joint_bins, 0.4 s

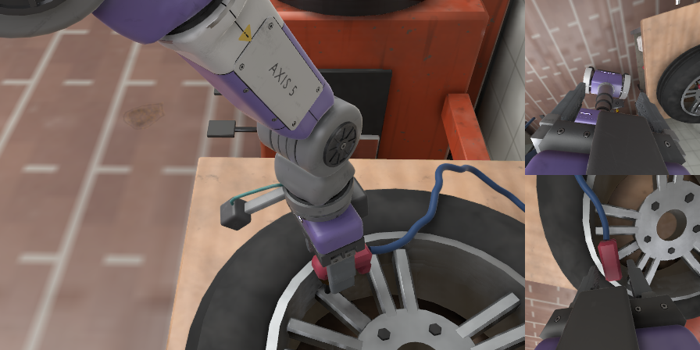R joints 30 33 -11 104 -25 23 23, 396 -469 188, 12 -10 -99, -66 -75 0, 52. L joints -35 29 -5 89 -15 73 36, 430 -2 453, 0 0 -100, 0 -100 0, 94. Torso joints 228. Camera 30 -586 735, 60 33 -73, 46 -89 -3

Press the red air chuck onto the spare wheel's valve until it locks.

119 95 130 136 131 155 125 255 128 128 128 128 128 128 128 255 128
